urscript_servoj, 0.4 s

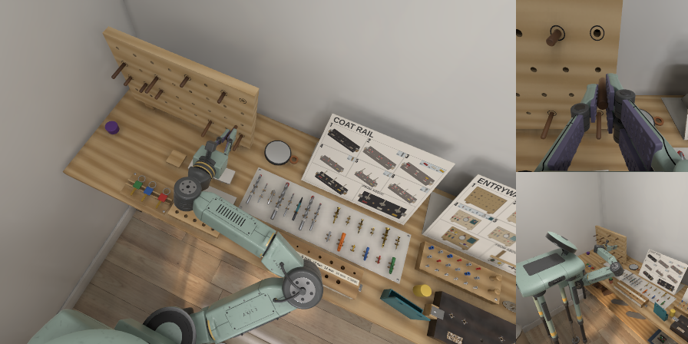R joints 50 109 -70 130 -136 84 87, 770 125 285, 96 2 -27, 2 -100 0, 9. Torso joints 556. Base. Camera 358 -109 1100, 39 12 -92, 43 -90 7
servoj([0.8651, 1.9081, -1.2248, 2.2743, -2.3822, 1.4711, 1.5137])
rq_move(237)
set_torso([0.556])
set_base([0.000, 0.000, 0.0000])

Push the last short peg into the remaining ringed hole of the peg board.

servoj([0.8140, 1.8912, -1.3417, 2.2097, -2.7238, 1.4075, 1.5854])
rq_move(255)
